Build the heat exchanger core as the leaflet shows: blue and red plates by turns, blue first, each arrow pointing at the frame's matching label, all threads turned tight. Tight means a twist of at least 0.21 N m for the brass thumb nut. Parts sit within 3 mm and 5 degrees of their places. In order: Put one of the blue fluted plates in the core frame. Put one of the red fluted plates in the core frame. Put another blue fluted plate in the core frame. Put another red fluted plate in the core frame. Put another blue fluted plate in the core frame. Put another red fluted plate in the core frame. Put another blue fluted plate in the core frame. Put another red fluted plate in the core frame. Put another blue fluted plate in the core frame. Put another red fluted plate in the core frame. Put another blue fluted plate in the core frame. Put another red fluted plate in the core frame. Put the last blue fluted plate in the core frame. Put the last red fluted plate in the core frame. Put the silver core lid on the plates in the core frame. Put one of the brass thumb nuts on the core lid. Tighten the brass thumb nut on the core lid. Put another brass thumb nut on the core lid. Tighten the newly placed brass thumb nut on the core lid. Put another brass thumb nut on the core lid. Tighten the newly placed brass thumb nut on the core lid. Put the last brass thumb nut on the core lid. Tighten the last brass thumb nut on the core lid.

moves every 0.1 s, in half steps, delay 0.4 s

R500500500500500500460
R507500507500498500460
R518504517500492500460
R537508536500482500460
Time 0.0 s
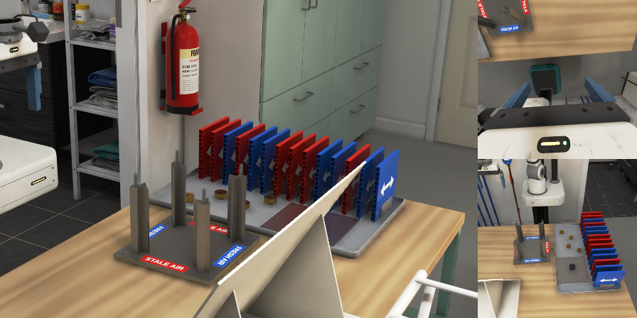C520 R407596549500600499451500413110e359518627

R560512558502472500460
R579516577502464500460
R589518589502458502460
R592520594502454500460
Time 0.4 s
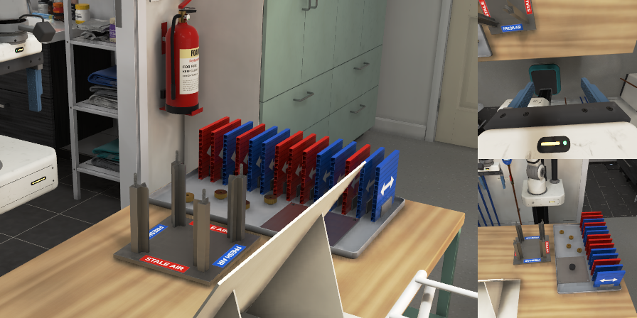C520 R410597552500600499456500410085e359518628

R594520596502454500465
R594522596502456500500
R594522596502456500500
R594522596502456498500
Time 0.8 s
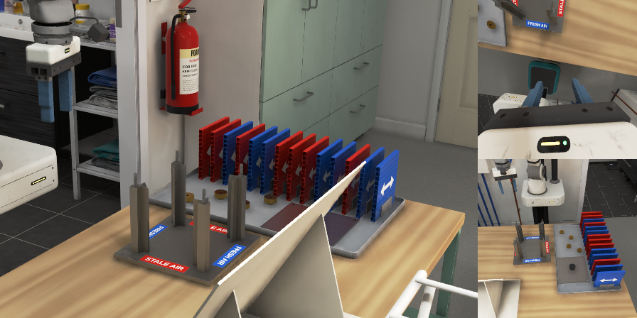C520 R430601572499600500488500401044e362518631

R594520596502454498500
R592522596502454498500
R592522596502456498500
R594522596502456498500
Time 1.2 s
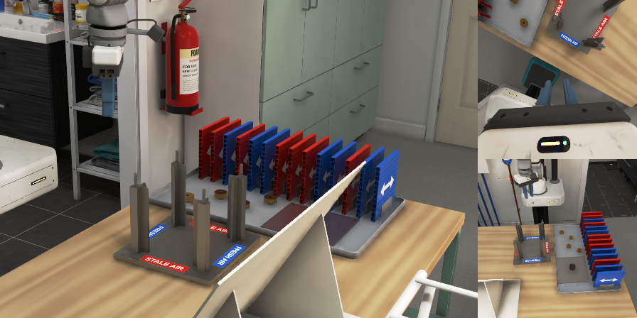C520 R449605592498600500519501402023e370519632

R594522598502456498500
R594526598502456498500
R592526598502458498500
R592526598500458498500
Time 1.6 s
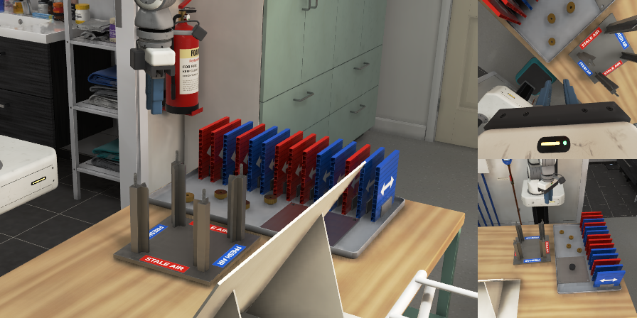C520 R466609610498600500546501411023e382522633

R592528598500458498500
R585532591501460496500
R574534579501464496500
R552534557500474498500
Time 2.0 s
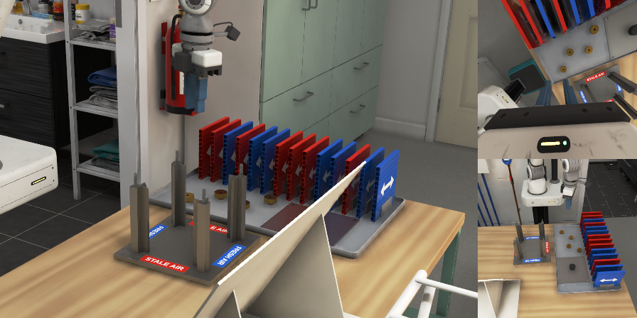C520 R485614630498600500570502429023e397529638

R531530533500486498500
R514522512
R504508503502498498500
R500502500
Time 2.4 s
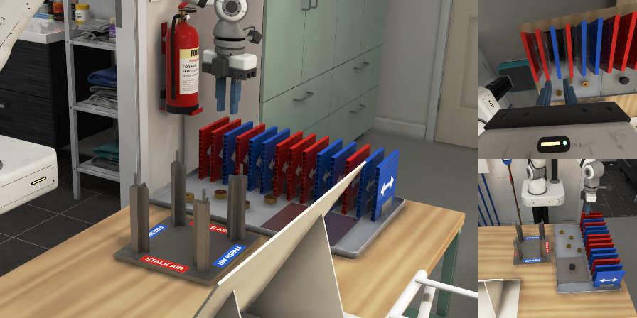C520 R499621647499600499586501449023e410537644

hold
hold
R500508500
R500520502500502498500
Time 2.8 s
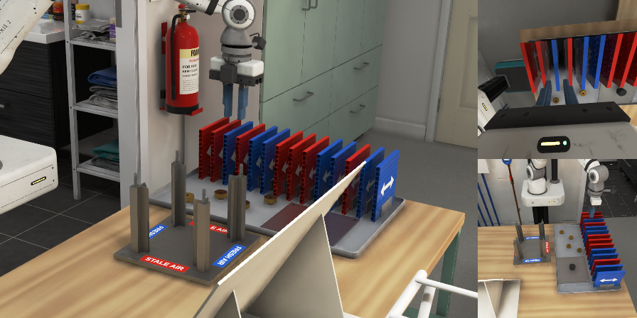C520 R501624648500600500587500451023e412539645

R499536504
R499546504
R500546502
R500540500
R500526500
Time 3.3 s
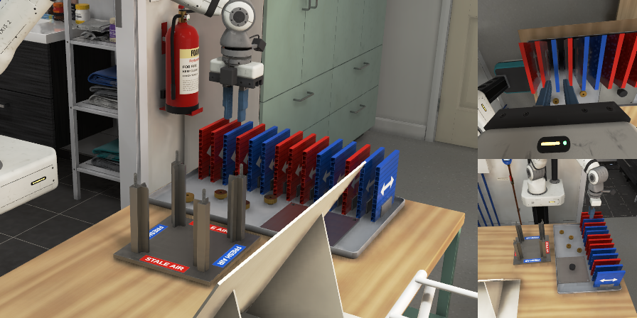C520 R501626648500600501587500450023e413539645

hold
hold
R498498500500500500484
hold
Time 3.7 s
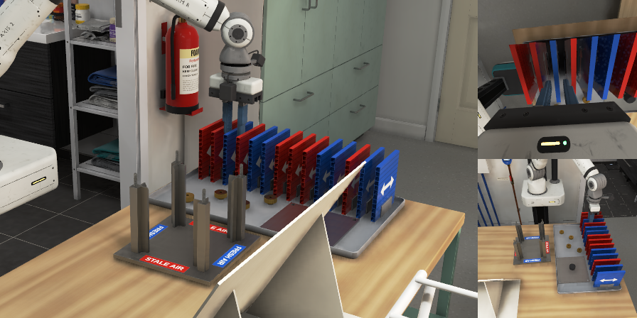C520 R501636649501600501587500450023e415541645

R500500500
hold
hold
hold
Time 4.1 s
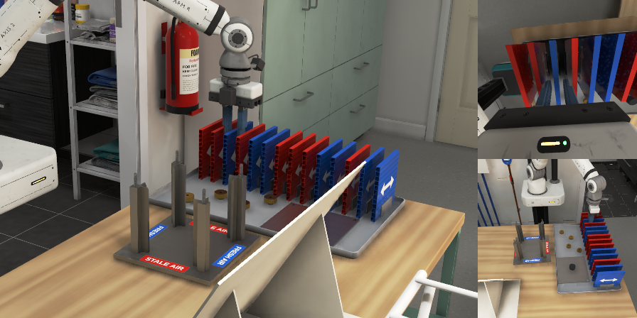C520 R501636649501600501587500450022e415541645

R500500500500500500497
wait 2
R500486500
R500470500
R498444498502502498500
R495424491504504499500
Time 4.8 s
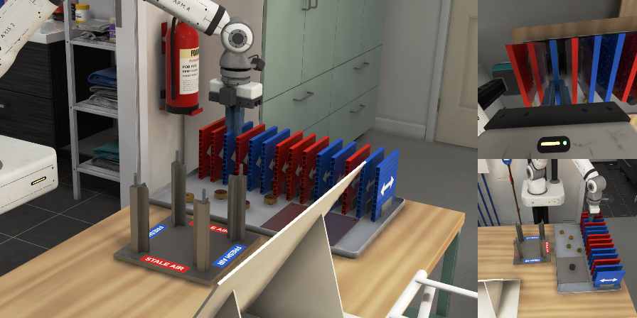C520 R501636649500600501587500450008e415541645

R488406476512510500500
R478396460522518500500
R476396446531524497500
R474402433535528497500
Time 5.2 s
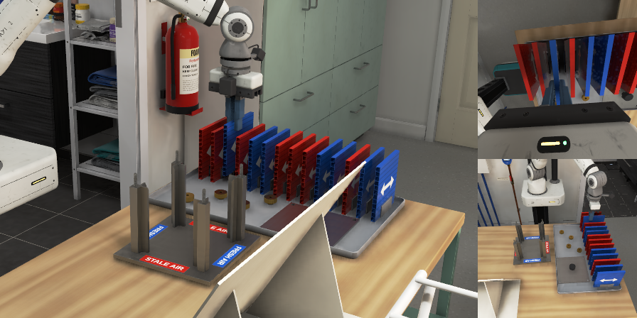C520 R501626648501600502586500449008e412538644

R473422419536536500500
R470442406540542502500
R468466396543546507500
R467486391545548509500
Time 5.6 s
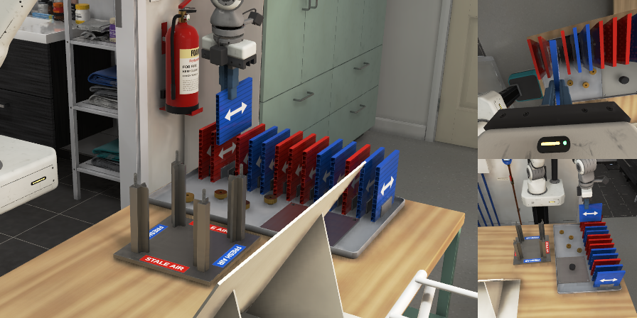C520 R496605638504598521577510437008e403532636

R467500389546548514500
R467508387546548514500
R467512387546546515500
R467514387548544516500
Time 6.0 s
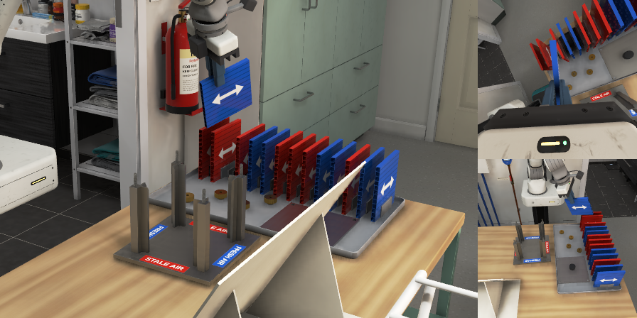C520 R490597617512588547553534423008e398531623

R467514389548540516500
R465516387548538516500
R465516387548538518500
R465516391548536518500
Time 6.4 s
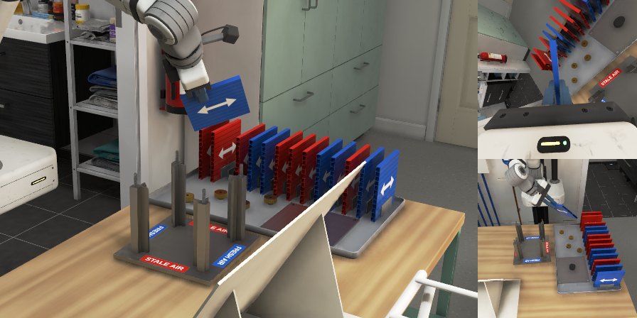C520 R482599590524567570519568429008e397536607

R469518402544530515500
R473518419537524512500
R483516445525516508500
R489514470515508505500
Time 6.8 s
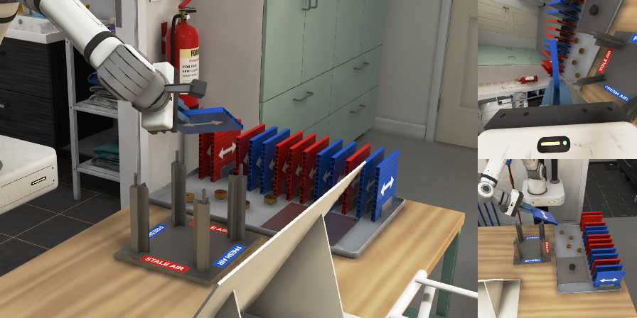C520 R476602570536547581496587451008e396546589

R496508487
R499504496502502500500
hold
hold
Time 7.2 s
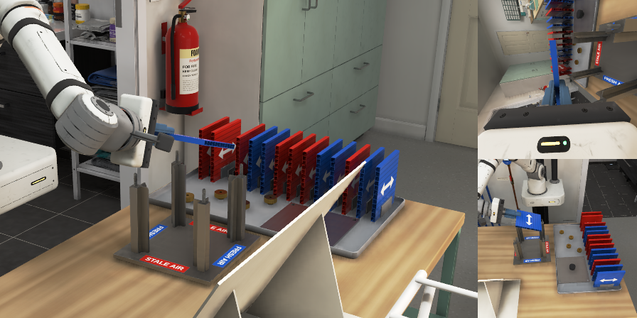C520 R472605557543533584485594470008e395554579

hold
hold
R502512502
R502526500500498500500
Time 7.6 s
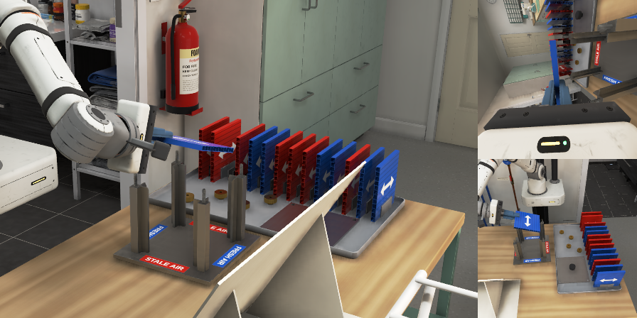C520 R472606557544532584485595471008e395555578

R504542501
R504548499
R502554500
R500558500
R500566502
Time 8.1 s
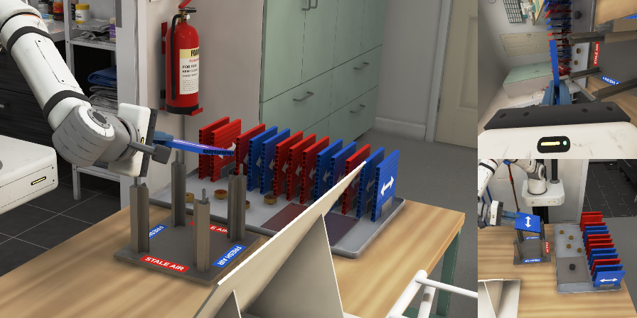C520 R472611557543533584485595471008e396557577

R500574500
R500582502498500500500
R498586500
R500584502
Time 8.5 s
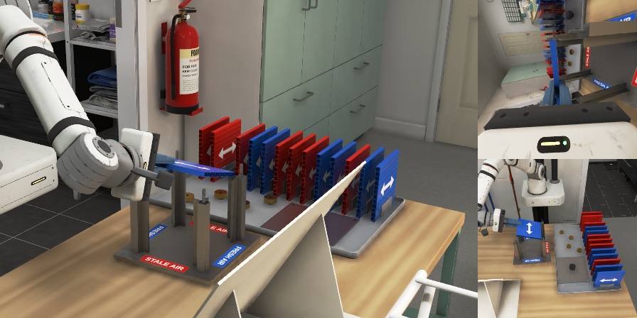C520 R473621557543532584485595471008e398562574

R500578502500500500500
R500560502
R500540502500500500515
R502520502
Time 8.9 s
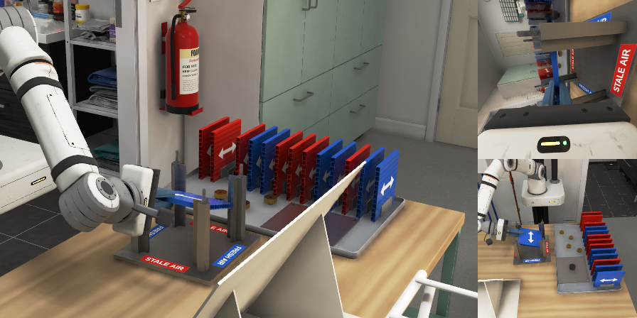C520 R473638557543533584485594471008e401570570

hold
hold
hold
hold
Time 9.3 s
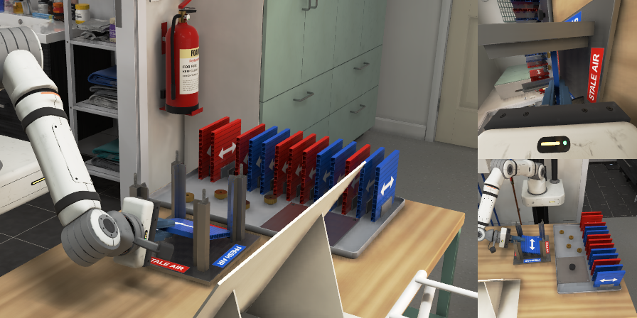C520 R473650557543533584485595471013e403576568

hold
R498512500
R495524495
R489522480
R483508465
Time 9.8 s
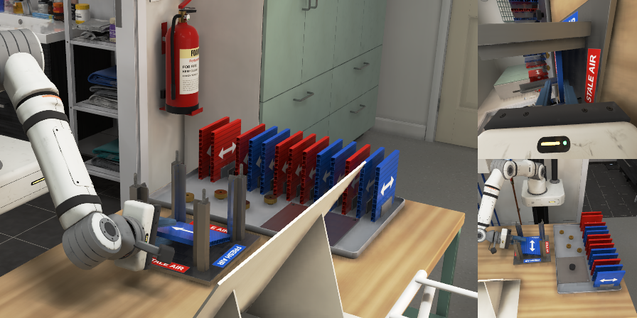C520 R473650557543533584485595471023e403576568

R483478465498498498500
R488444474495496495500
R495408483489494494500
R500384488483492491500
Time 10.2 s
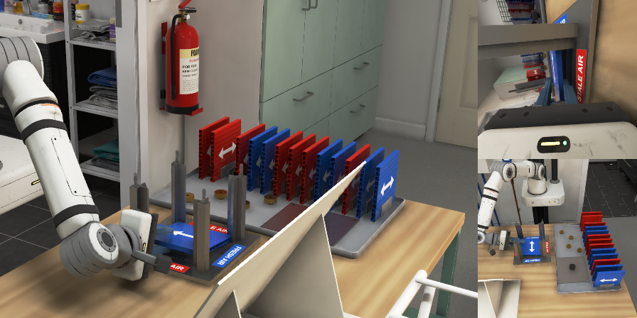C520 R471654553543533584485595471023e402580566

R505372495480488489500
R514372504476486488500
R526382524470482487500
R541398545466478486500
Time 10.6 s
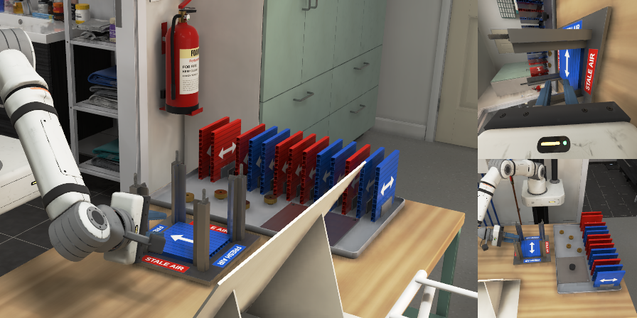C520 R469637549541537583491593464023e399572568

R557430572462472486500
R569460590461470488500
R573484601463468488500
R575498603463468488500
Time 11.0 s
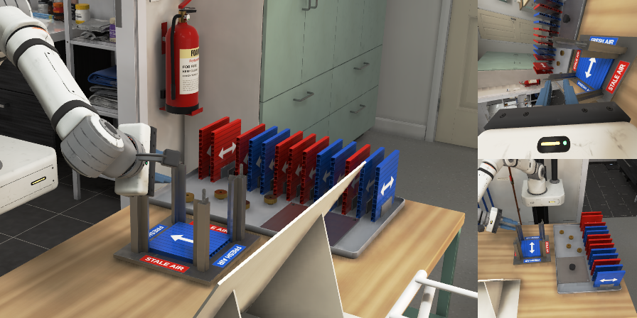C520 R476611555534553578507581442023e399558578

R575510603463468488500
R575514603463468488500
R573516603465466488500
R571518602465466488500
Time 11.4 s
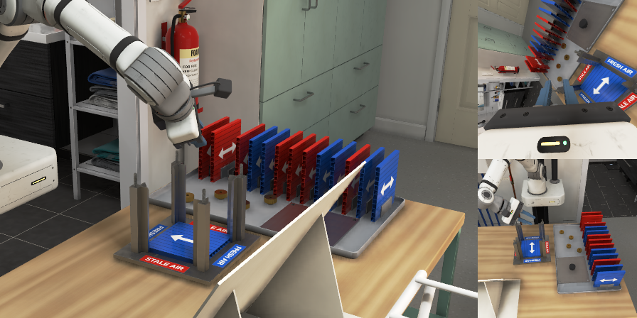C520 R489608573524568569526564428023e406551593

R570520604465466488500
R570520604467464489500
R570522604467464491500
R570524604467464491500
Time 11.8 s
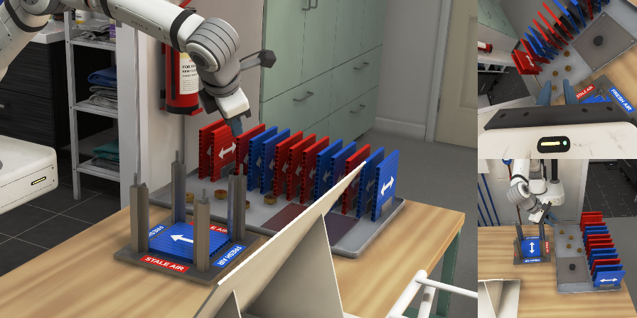C520 R506612597514584553551539424023e415550607

R566526606467464491500
R562528605467464491500
R556530594471468493500
R548532579477474494500
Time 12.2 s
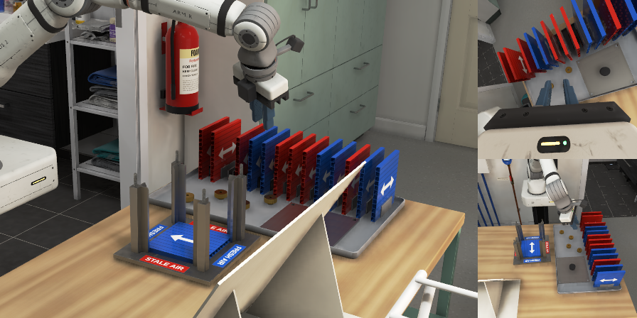C520 R521616619509594534572518433023e424554621

R531530549485484495500
R516526525492492497500
R505514507
R502506502
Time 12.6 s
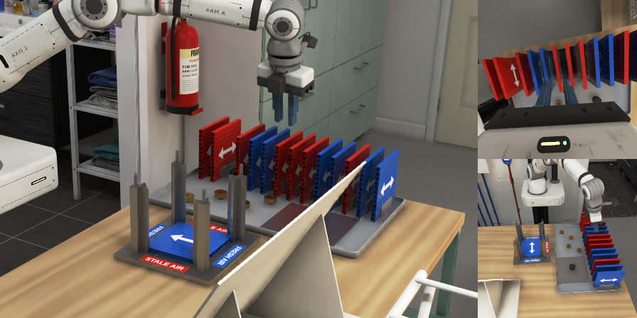C520 R531622636507598519585504447023e434563634

R500500500500500498500
hold
hold
R498510502
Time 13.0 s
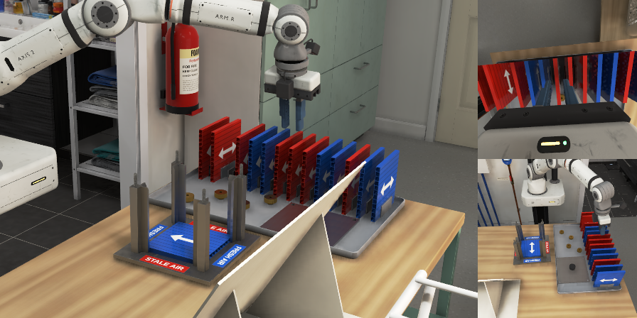C520 R533626639508598515587501450023e435565637

R497520504500498498500
R497534504
R498540502
R500540500
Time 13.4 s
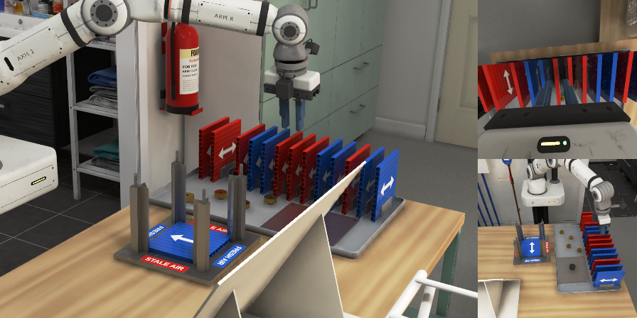C520 R533627639509598516587500450023e435564637

R500528500
R500514500
hold
hold
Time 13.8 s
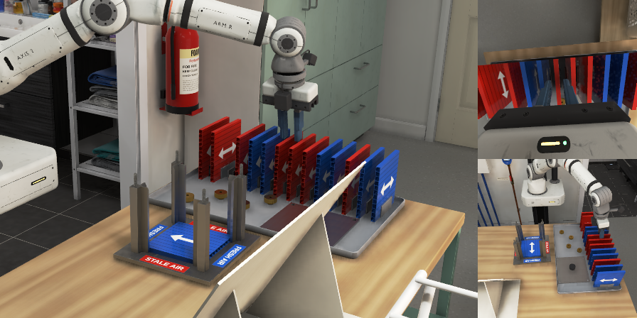C520 R533635640510598516587499451023e435565637

R498498500500500500484
hold
hold
R500500500
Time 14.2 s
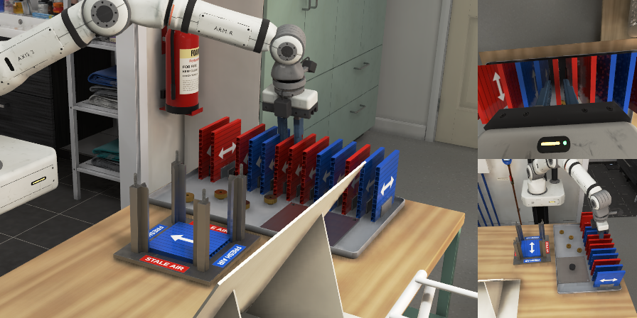C520 R533636640510598516587499451023e435565637

hold
hold
R500500500500500500497
hold
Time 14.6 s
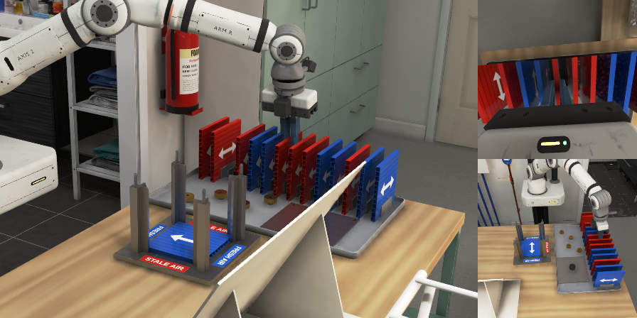C520 R532636640510598516587499451008e435565637

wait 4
R500486500
R498468498498500500500
R489446490496502499500
R476438474492502499500
R453446442485504494500
R429462414478504488500
R419468396473502481500
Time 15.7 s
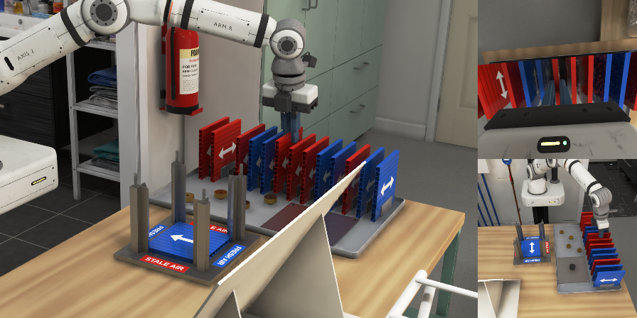C520 R531628638510599514587498450008e434563637

R424468393470500475500
R441466399467496464500
R458458408468494456500
R480448422471492451500
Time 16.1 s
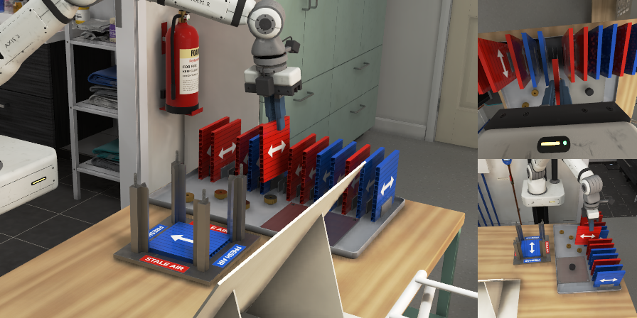C520 R519621623518598500585485449008e419545634

R495444430476492450500
R485450429476492450500
R462458421478492450500
R432474418481494456500
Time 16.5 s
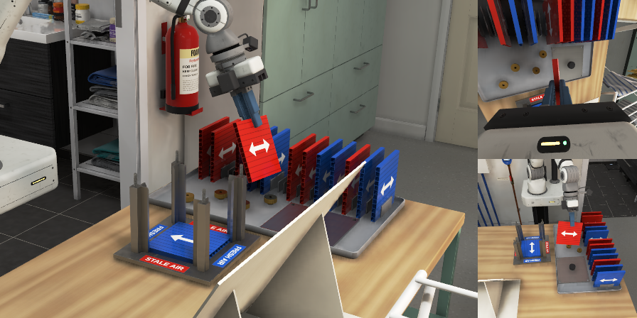C520 R511611602550584480575446461008e398530632

R412488417482496463500
R399500423485496467500
R396506431487492468500
R402512444491492470500
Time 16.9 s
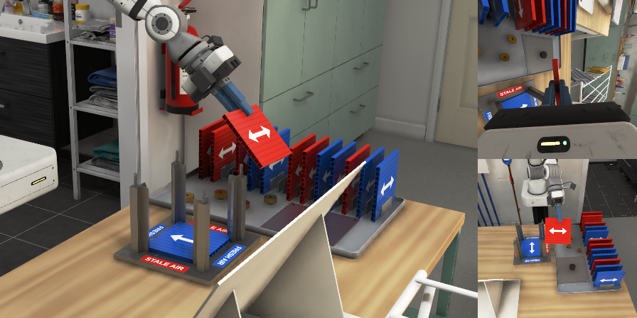C520 R503604588573562473556422473008e383523631

R418516458494494475500
R444516473497496481500
R466514482498498488500
R487510492
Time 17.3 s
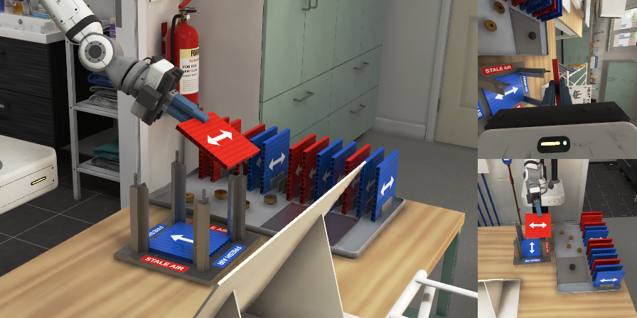C520 R482606574587541472538409483008e373520628

hold
hold
hold
R500512498
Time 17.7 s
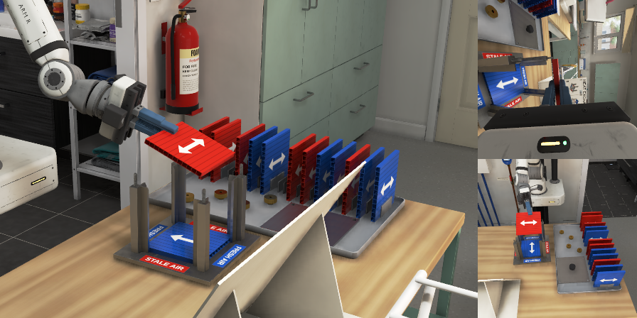C520 R474609570591532473529405485008e372521624

R501528496
R501544496
R500552498
R500562500
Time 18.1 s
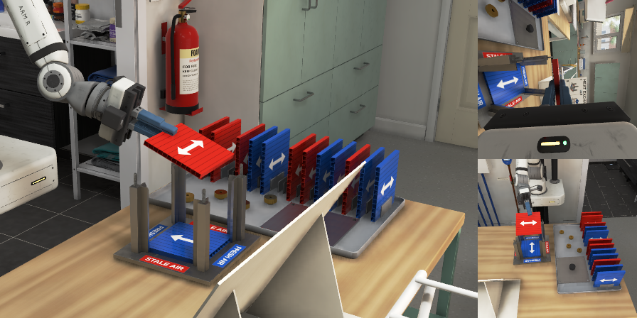C520 R474611570591532473529405485008e373521624

R500570500
R500578500
R498584500
R500586500
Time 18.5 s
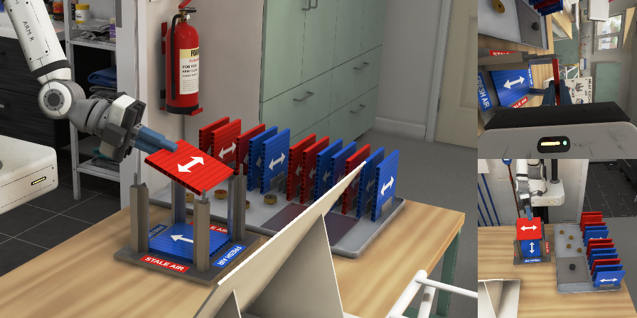C520 R474622569591532473529406485008e380525618

R500582500
R502564500
R500542500500500498515
R500520500
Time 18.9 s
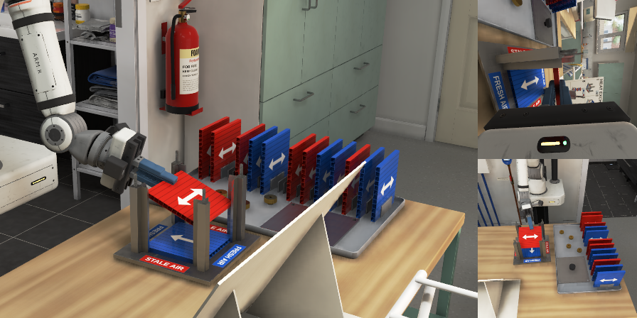C520 R474640569591532473529406485008e392533608

R500506500
hold
hold
hold
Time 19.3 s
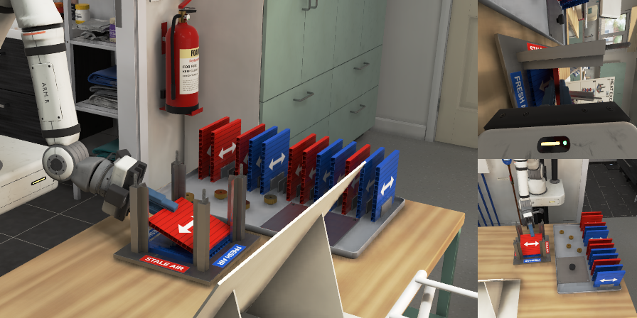C520 R474647569591532473528405485008e400540602

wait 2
R498512502
R493524503
R480522509
R469508517
